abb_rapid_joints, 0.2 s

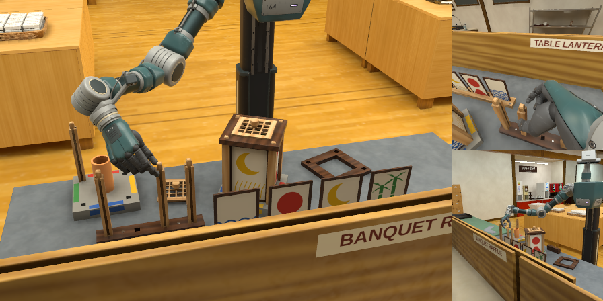R joints 32 37 24 55 64 -83 -22, 584 -455 204, 5 60 -80, 100 -4 4, 23, tips 15 20 124, 15 73 126, 7 44 74, -10 40 66, -21 39 60. Torso joints 789. Base. Camera 1522 -503 800, -83 20 -51, 23 97 0
MoveAbsJ [32.5,36.7,23.7,54.6,63.9,-83.3,-22.4], vmax, fine, tool0;
g_MoveTo 23.4;
Set_thumb [14.8,20.1,124.4];
Set_index [14.9,73.2,125.6];
Set_middle [6.6,43.7,73.8];
Set_ring [-9.5,39.9,65.9];
Set_little [-21.3,39.1,59.8];
Set_torso [789.4];
Set_base [0.0,0.0,0.0];

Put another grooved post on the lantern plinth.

MoveAbsJ [31.5,35.7,23.7,54.6,63.7,-82.2,-22.9], vmax, fine, tool0;
g_MoveTo 16.0;
Set_thumb [14.8,25.2,124.4];
Set_index [14.9,67.0,125.6];
Set_middle [6.6,43.8,74.0];
Set_ring [-9.6,39.8,65.9];
Set_little [-20.8,39.6,59.5];
